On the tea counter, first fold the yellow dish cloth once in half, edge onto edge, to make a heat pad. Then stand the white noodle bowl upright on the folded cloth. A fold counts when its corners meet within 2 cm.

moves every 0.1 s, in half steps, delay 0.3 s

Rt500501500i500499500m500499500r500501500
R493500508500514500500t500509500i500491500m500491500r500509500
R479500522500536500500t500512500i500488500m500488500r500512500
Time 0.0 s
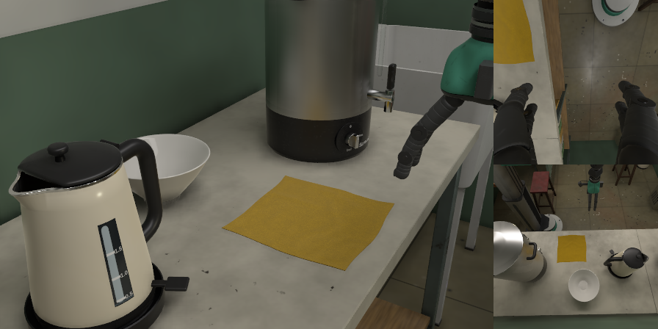C526 R558565375500600500583500445126t518426647i518574647m482574647r482426647e582504382

R468500537500560500500t500511500i500489500m500489500r500511500
R459500549500578500500t500508499i500490499m500490499r500510499
R455500556500588500500t500506500i500489500m500489500r500511500
R454500558500590500500t500505500i500489500m500489500r500511500
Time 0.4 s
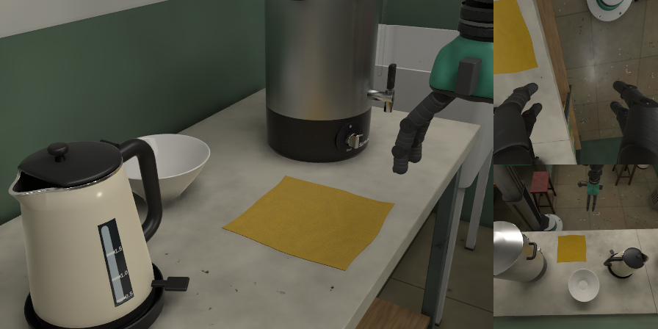C526 R554565379500600500566500425108t518438647i518562647m482562647r482438647e578504386

R457500561500590500500t500506500i500488500m500488500r500512500
R458500564500590500500t500507500i500489500m500489500r500511500
R458500564502590501500t500508500i500489500m500489500r500511500
R460500564502590501500t500508500i500495500m500495500r500505500
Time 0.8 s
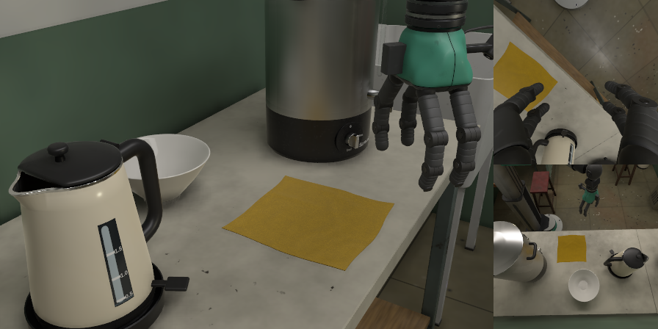C526 R544565392500600500505500400088t518445647i518549647m482549647r482451647e569504397

R461500567500590500500t500509500i500495500m500495500r500505500
R462500569500590500500t500509500i500496500m500496500r500504500
R464500570500590500500t500509500i500496500m500496500r500504500
R466500571502590501500t500506499i500487498m500487498r500513498
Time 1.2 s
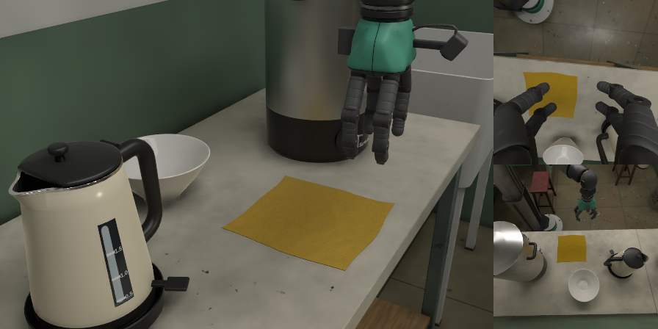C526 R536565406500600500441500419069t518455647i518540647m482540647r482460647e560504409

R468500571502590501500t500503500i500499500m500499500r500501500
R467500573500590500500
R469500576500590500500
R472500577500590500500i500502500m500502500r500498500
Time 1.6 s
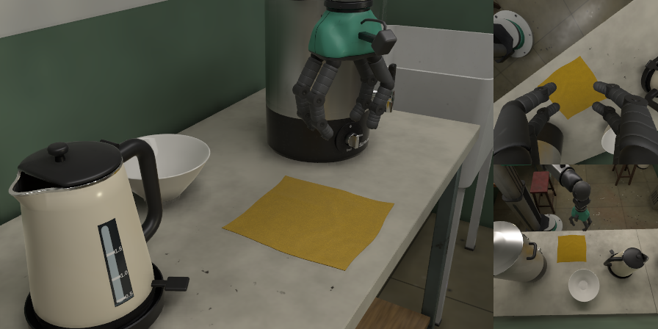C526 R528565422500600500403500475051t518464646i518531646m482531646r482469646e553504422

R478500567502578501500
R484500552502560501500
R491500531500538500500
hold
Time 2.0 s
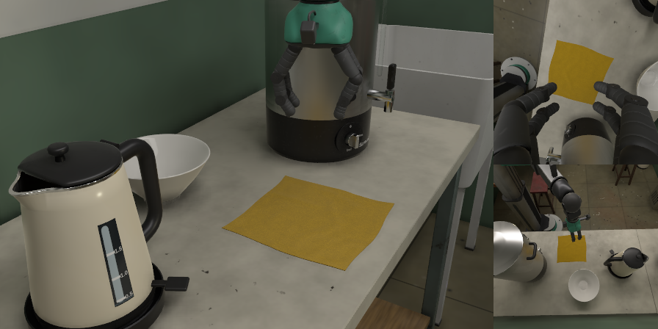C526 R522565438500600500408500539056t518464647i518536647m482536647r482464647e547504436

R500500500
hold
hold
R500504500
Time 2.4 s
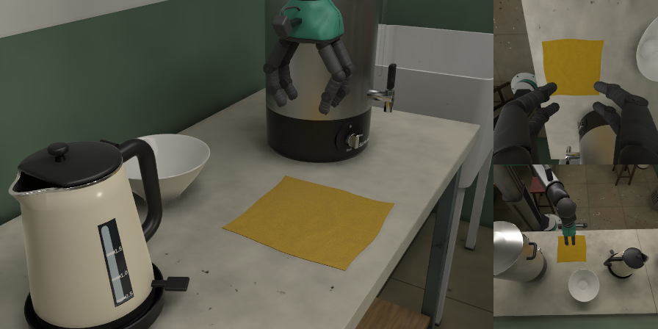C526 R521565442500600500416500554056t518464647i518536647m482536647r482464647e545504440

R500512500e501512498
R500522500e501522498
R500534500e501534498
R500546500e501540498
R500554500e501544498
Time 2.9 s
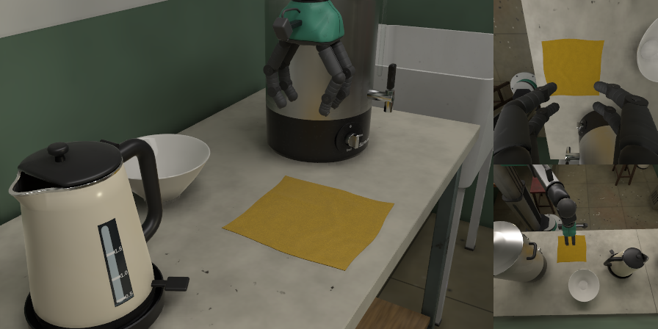C526 R521567442500600500416500554056t518464647i518536647m482536647r482464647e545506440

R500556500e501544498
R500556500e501544498
R500558500e500544500
R500556500e500544500
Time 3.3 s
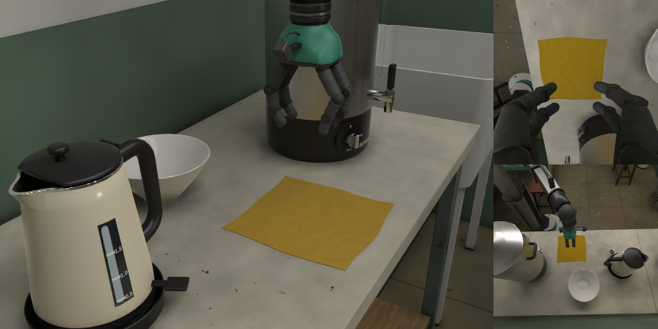C526 R521576442500600500416500554056t518464647i518536647m482536647r482464647e545516440

R500558500e500544500
R500558500e501544498
R500556500e501544498
R500556500e501544498
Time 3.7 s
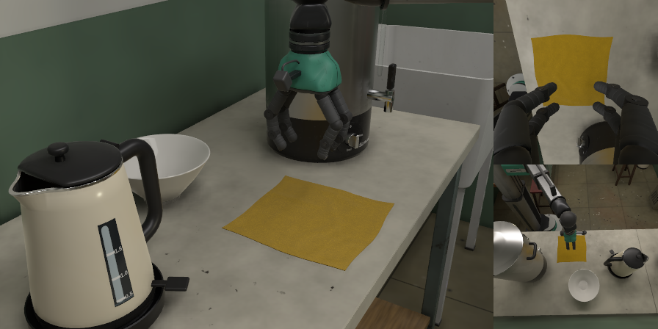C526 R521586442500600500416500554056t518464647i518536647m482536647r482464647e545526440

R500556500e500544500
R500556500e500544500
R500558500e500544500
R500556500e500544500
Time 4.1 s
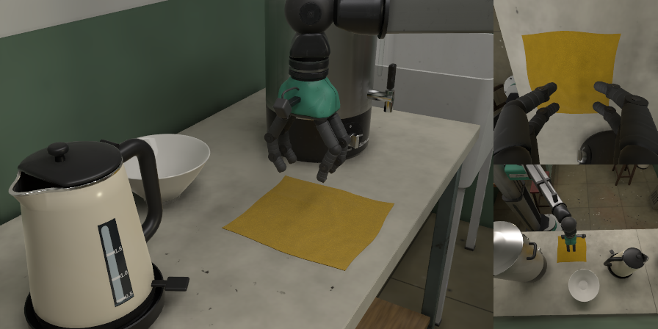C526 R521596442500600500416500554056t518464647i518536647m482536647r482464647e545536440

R500554500e500544500
R500546500e500544500
R500534500e501534498
R500516500e501516498
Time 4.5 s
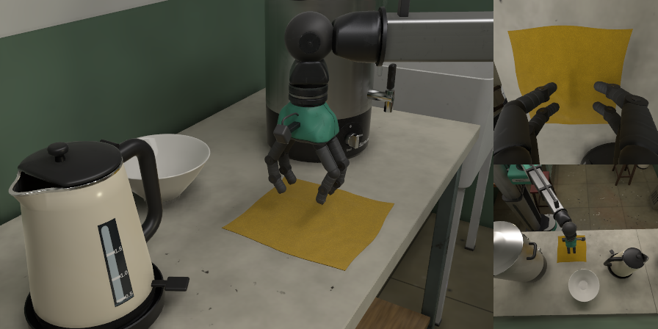C526 R521606442500600500416500554056t518464647i518536647m482536647r482464647e545546440

hold
hold
R504498501
R508500503
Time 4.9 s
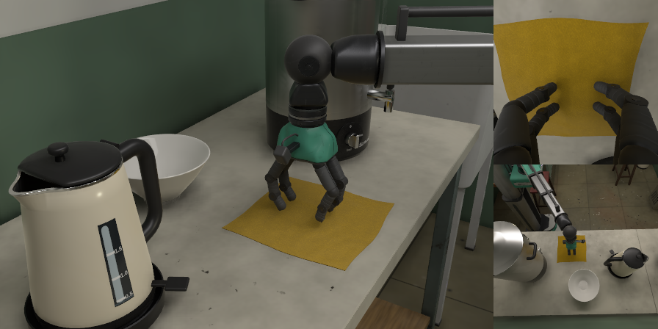C526 R521612442500600500416500554056t518464647i518536647m482536647r482464647e545550440

R509500503
R508500503
R506500502
hold
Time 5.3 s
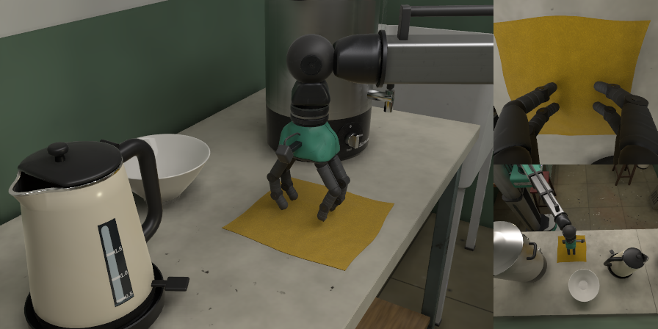C526 R522612442500600500416500554056t518464647i518536647m482536647r482464647e547550440

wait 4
R500502500
R500504500
R500506500
R500506500
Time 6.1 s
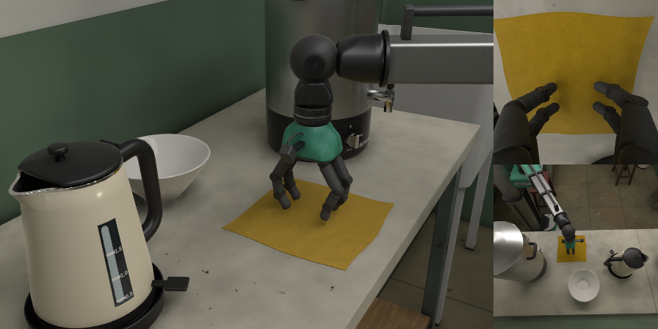C526 R523612443500600500416500554056t518464647i518536647m482536647r482464647e547551440

R500506500
R500508500
R500510500
R500510500
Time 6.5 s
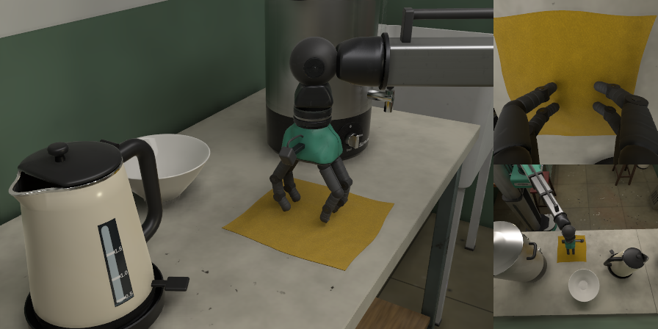C526 R523613443500600500416500554056t518464647i518536647m482536647r482464647e547552440

R500510500
R500500500e500498500
hold
Rt500499500r500499501
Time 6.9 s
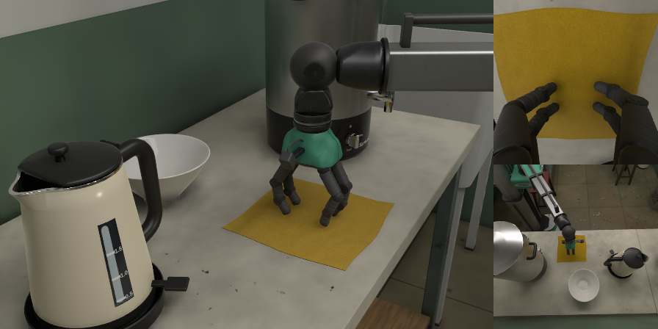C526 R523615443500600500416500554056t518464647i518536646m482536646r482464646e547554440

R500500500m500500501
hold
Rt500505500i500495500m500495500r500505500
hold
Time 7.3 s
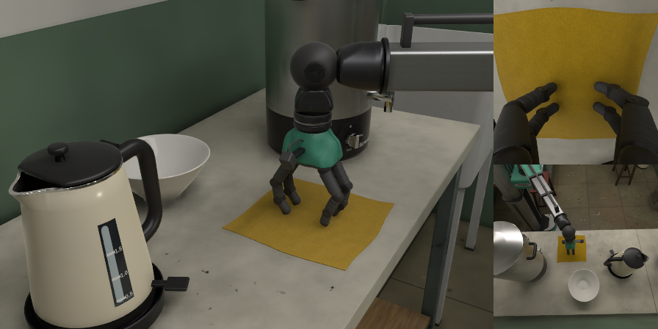C526 R523615443500600500416500554056t518464647i518536646m482536646r482464646e547553440

Rt500505500i500495500m500495500
Rt500505500i500495500m500495500r500505500
Rt500505500i500495500m500495500r500505500
Rt500505500i500495500m500495500r500505500
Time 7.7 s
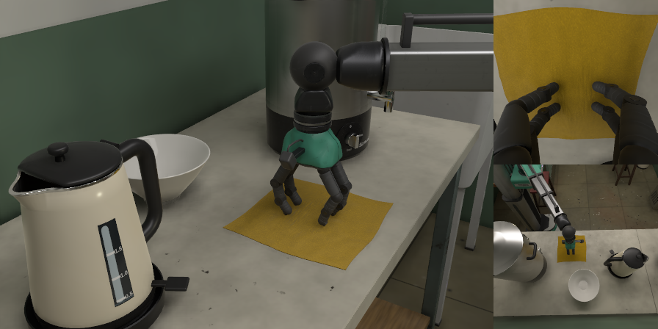C526 R523615443500600500416500554048t518468647i518532646m482532646r482468646e547553440

Rt500505500i500495500m500495500r500505500
Rt500505500i500495500m500495500r500505500
Rt500505500i500496500m500495500r500505500
Rt500505500i500496500m500496500r500504500
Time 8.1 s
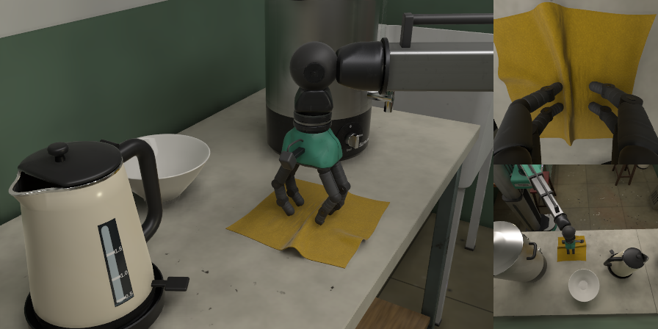C526 R523615443500600500416500554037t518474647i518527646m482527646r482473646e547553440

Rt500505500i500496500m500496500r500504500
Rt500505500i500496500m500496500r500504500
Rt500505500i500496500m500496500r500504500
Rt500505500i500496500m500496500r500504500
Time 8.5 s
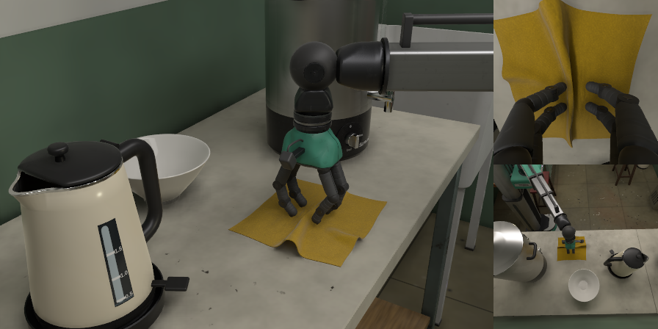C526 R523615443500600500416500554025t518481647i518522646m482522646r482478646e547553440

Rt500505500i500496500m500496500r500504500
Rt500505500i500496500m500496500r500504500
Rt500505500i500496500m500496500r500504500
Rt500505500i500496500m500496500r500504500
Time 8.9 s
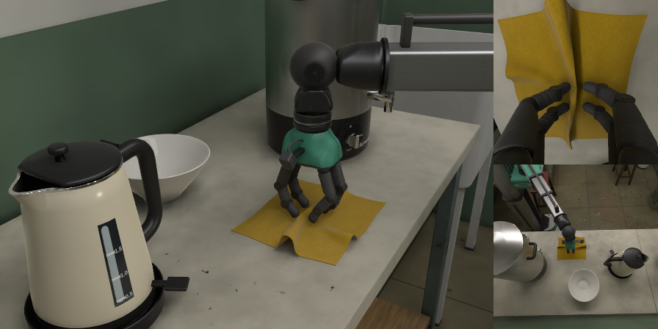C526 R523615443500600500416500554015t518487647i518518646m482518646r482483646e547553440

Rt500505500i500496500m500496500r500504500
Rt500505500i500495500m500496500r500504500
Rt500505500i500495500m500496500r500504500
Rt500505500i500495500m500496500r500504500
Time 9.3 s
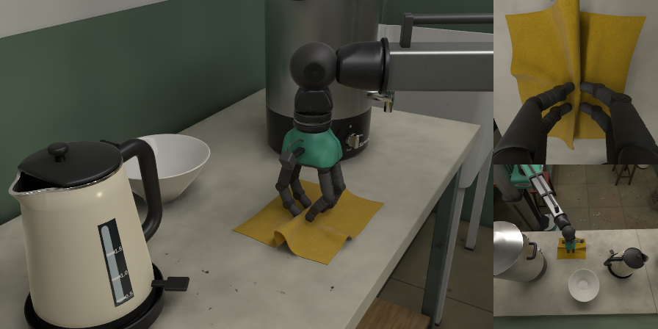C526 R523615443500600500416500554005t518493647i518514646m482513646r482487646e547553440

Rt500501499i500497499m500496500r500504500
Rt500500499i500499499m500495500r500504500
Rm500495500r500505500
Rm500495500
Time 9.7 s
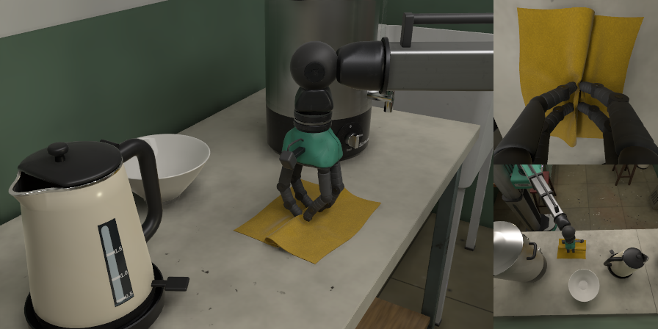C526 R523614443500600499416500554001t518496647i518513647m482509647r482491647e547553440

Rt500505498i500492497m500492497r500508497
Rt500515492i500478489m500478488r500521488
Rt500523486i500467480m500467478r500533478
Rt500524485i500464478m500464476r500536476
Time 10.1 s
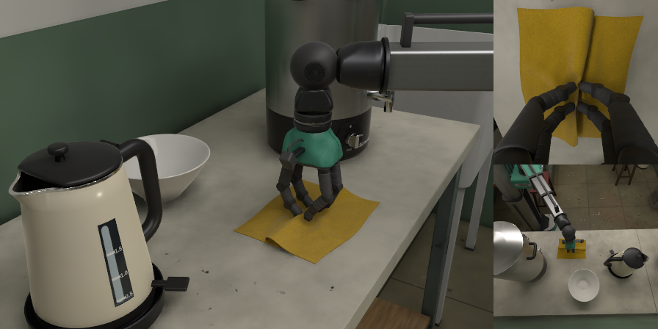C526 R523614443500600500416500554002t518495646i518513647m482508647r482492647e547553440

hold
Rm500465476
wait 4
R500500500506500508500
R500498500512500519500
R500494500520500528500
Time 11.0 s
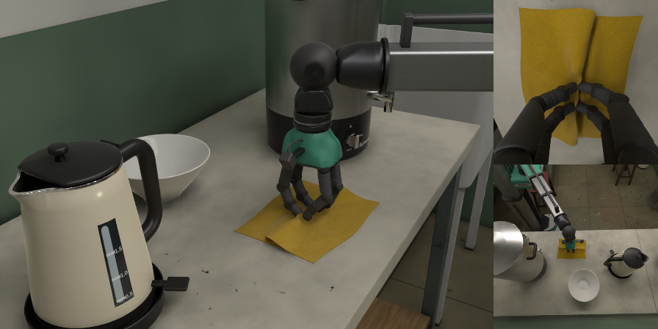C526 R523615443500600500416500554000t518496646i518512646m482508646r482492647e547553440

R497486501521500535500
R494478504523500538500
R489472507523500536500
R482466508523500536500
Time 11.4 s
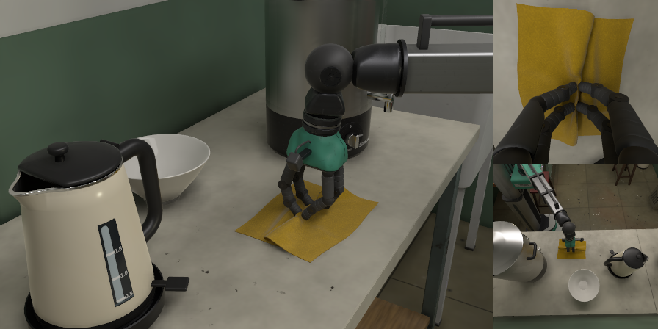C526 R522614443485598510417481553000t518496646i518512646m482508647r482492646e558553434

R476460515523500536500
R471456522522500533500
R467456522521500531500
R467454520519500530500
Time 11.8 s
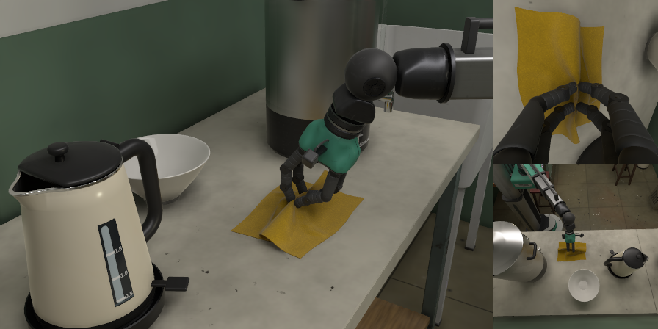C526 R518607445459587526426451547000t518496646i518512646m482508647r482492646e569553428

R468452518517500529500r500535477
R470452519518500528500
R475454517517500525500
R494470504511500517500
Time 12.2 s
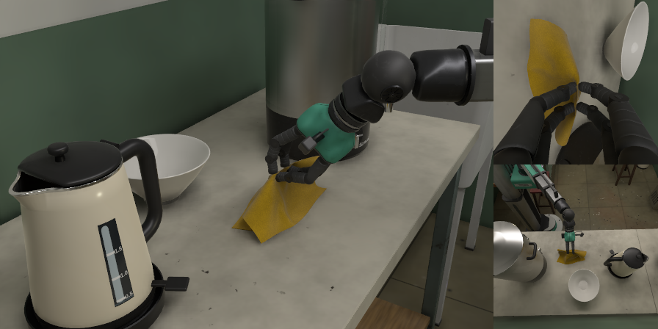C526 R511597450440571538440429538000t518496646i518512646m482508647r482493646e572553426

R516488491504500506500
R535506479497500497500
R545520474493500491500
R546528472490500486500
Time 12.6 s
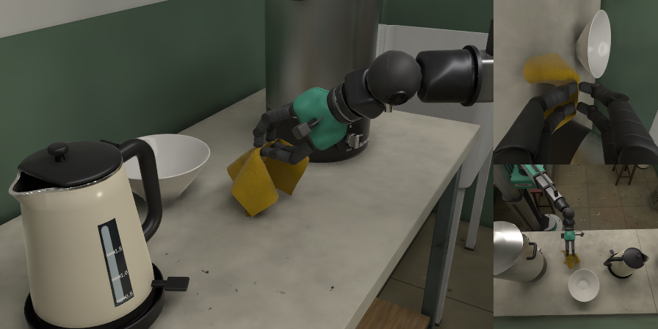C526 R507589452431558544451418531000t518496646i518512646m482508647r482493646e575553425

R542532471490500481500
R539538474488500479500
R538542476485500476500
R536542477482500474500
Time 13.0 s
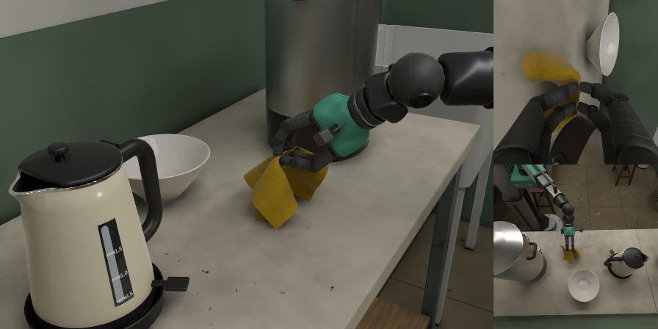C526 R517593447436565541445424535000t518496646i518512646m482508647r482493646e581553421

R536542477482500472500
R536540477481500470500
R538538476479500469500
R541534474481500470500
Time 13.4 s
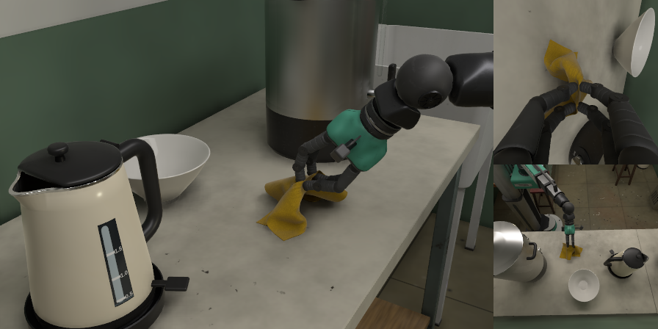C526 R525602441449580532433440543000t518496646i518512646m482508647r482493646e581553421

R542526472482500472500
R536518477487500478500
R528510482492500487500
R514504490496500494500
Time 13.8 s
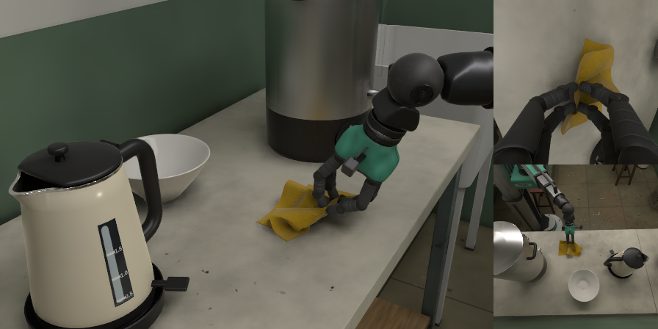C526 R535610435469593520422463550000t518496646i518512646m482508647r482492646e579553423

R503502497
hold
hold
hold
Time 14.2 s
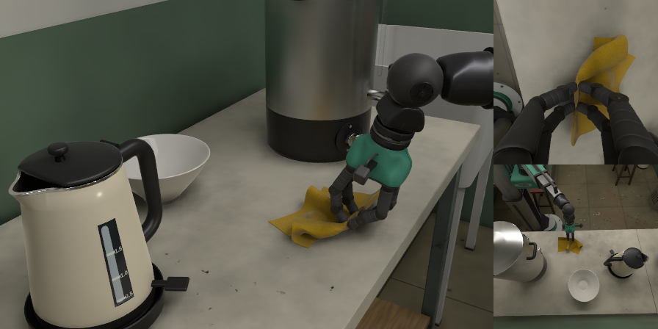C526 R540612432476596515419472552000t518496646i518511646m482508647r482492646e579553423

R492494506506500508500
R483486511511500517500
R475478517515500522500
R467472522518500528500
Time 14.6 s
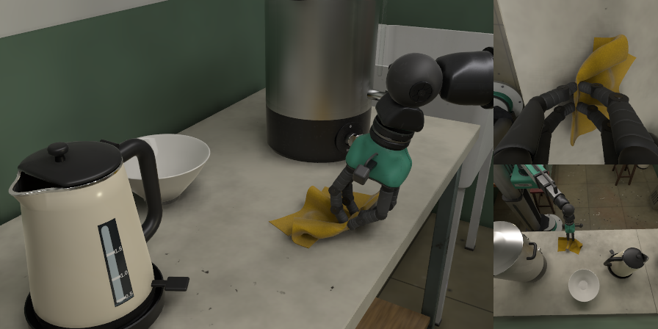C526 R539612432474595516420470551000t518496646i518511646m482508647r482492646e580553422

R462470524518500528500
R461470526517500525500
R459470526515500522500
R458472528513500522500
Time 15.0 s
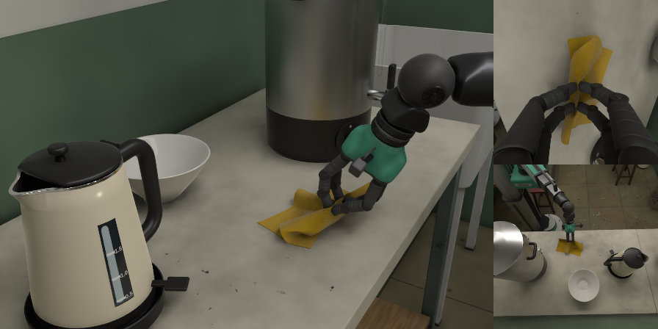C526 R532606437457586527427449546000t518496646i518512646m482508647r482492646e583553421

R458472528512500519500
R458472528510500519500
R459468526511500517500
R461468526511500517500
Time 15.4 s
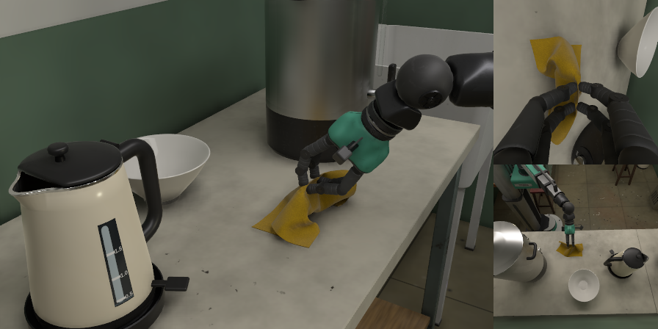C526 R522600443444575536437434540000t518496646i518512646m482508647r482493646e581553421

R462466524512500519500i500465478
R464464523514500520500
R465462521513500522500
R467460520512500521500
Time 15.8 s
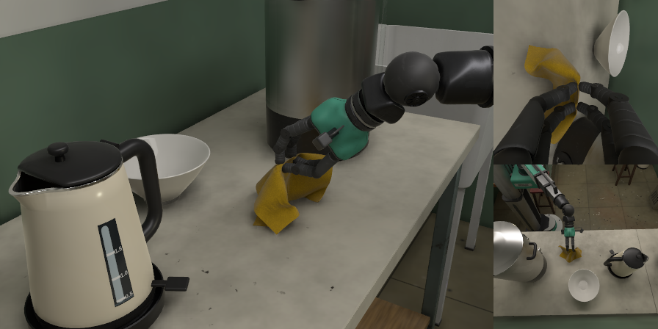C526 R513592449435564541446423534000t518496646i518512646m482508647r482493646e578553424

R475466517511500517500
R483472511509500512500
R492486506506500508500
hold
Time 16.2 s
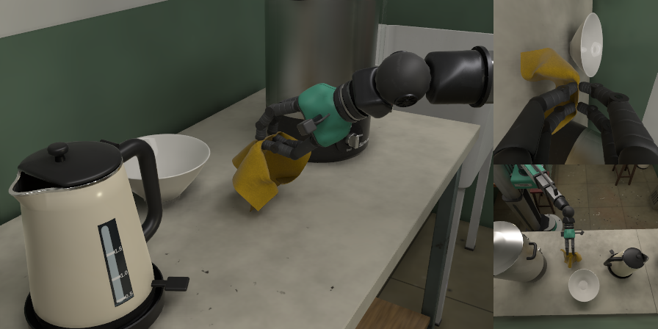C526 R506584453427551546457414527000t518496646i518512646m482508647r482493646e575553425

R500498500
R500498500
hold
hold
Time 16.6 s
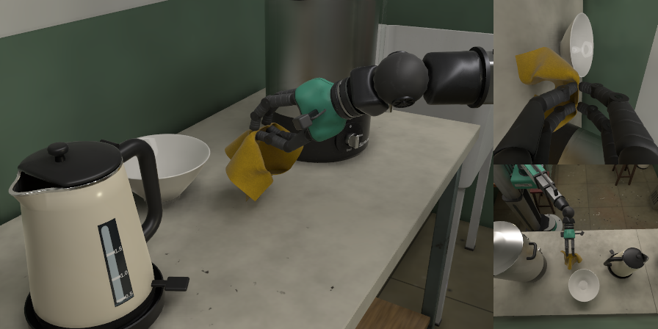C526 R505582454425547548460412525000t518496646i518512646m482508647r482493646e575553425

hold
R500498500511494493500
R500494500526486486500
R500492500537478479500
